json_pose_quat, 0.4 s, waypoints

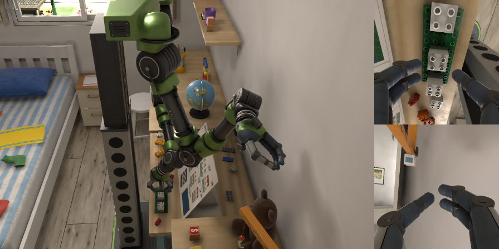R 384 -637 678, 41 -86 -30, 85 48 -20, 6, tips 0 -12 146, 12 11 147, -12 11 147. L 71 -171 73, 3 11 -99, -100 2 -2, 44, tips 0 31 146, 12 -30 146, -12 -30 147. Base. Camera 73 -1266 1305, 9 79 -61, 100 -9 2
{"right": {"position": [0.384, -0.637, 0.678], "rotation": [0.464, 0.354, 0.723, -0.368], "gripper": 0.006, "thumb": [0.000, -0.012, 0.146], "index": [0.012, 0.011, 0.147], "middle": [-0.012, 0.011, 0.147]}, "left": {"position": [0.071, -0.171, 0.073], "rotation": [0.050, -0.698, 0.713, 0.031], "gripper": 0.044, "thumb": [0.000, 0.031, 0.146], "index": [0.012, -0.030, 0.146], "middle": [-0.012, -0.030, 0.147]}, "base": [0.000, 0.000, 0.000]}

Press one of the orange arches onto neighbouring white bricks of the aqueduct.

{"right": {"position": [0.384, -0.636, 0.678]}, "left": {"position": [0.084, -0.018, 0.083], "rotation": [0.016, -0.807, 0.590, 0.016], "gripper": 0.043, "thumb": [0.000, 0.031, 0.145], "index": [0.012, -0.030, 0.147]}}
